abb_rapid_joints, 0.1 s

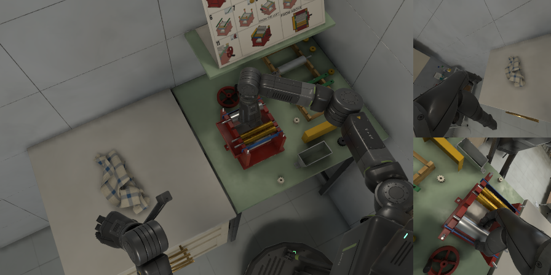R joints 69 53 -62 71 82 -99 -129, 512 -429 119, 42 -26 -87, -69 52 -50, 29, tips 15 25 124, 24 69 125, 7 69 125, -10 43 56, -22 41 51. L joints 89 22 -47 76 49 -103 36, 596 152 387, 0 0 -100, -100 0 0, 96, tips 15 12 123, 21 -106 124, 4 -106 125, -13 -107 122, -28 -104 102. Torso joints 381. Base. Camera 310 200 1329, 22 -36 -91, -89 -45 -3
T_ROB_R: MoveAbsJ [69.5,53.0,-62.5,71.0,81.8,-98.7,-129.2], vmax, fine, tool0;
T_ROB_R: g_MoveTo 28.8;
T_ROB_R: Set_thumb [15.4,25.4,124.2];
T_ROB_R: Set_index [24.1,69.2,125.3];
T_ROB_R: Set_middle [6.8,69.2,125.5];
T_ROB_R: Set_ring [-10.1,42.6,56.0];
T_ROB_R: Set_little [-21.8,41.4,51.0];
T_ROB_L: MoveAbsJ [89.1,21.8,-47.3,75.9,48.7,-102.6,35.9], vmax, fine, tool0;
T_ROB_L: g_MoveTo 96.0;
T_ROB_L: Set_thumb [15.0,12.0,123.1];
T_ROB_L: Set_index [21.1,-105.7,124.2];
T_ROB_L: Set_middle [4.0,-106.2,125.3];
T_ROB_L: Set_ring [-12.6,-106.9,121.5];
T_ROB_L: Set_little [-28.1,-104.4,102.2];
Set_torso [380.9];
Set_base [0.0,0.0,0.0];

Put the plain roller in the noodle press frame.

T_ROB_R: MoveAbsJ [69.5,53.0,-62.4,71.0,81.8,-98.8,-129.2], vmax, fine, tool0;
T_ROB_R: g_MoveTo 14.1;
T_ROB_R: Set_thumb [16.3,42.5,119.7];
T_ROB_R: Set_index [22.8,60.5,123.4];
T_ROB_R: Set_middle [6.0,58.7,122.0];
T_ROB_R: Set_ring [-10.6,42.1,56.5];
T_ROB_R: Set_little [-21.1,40.6,51.8];
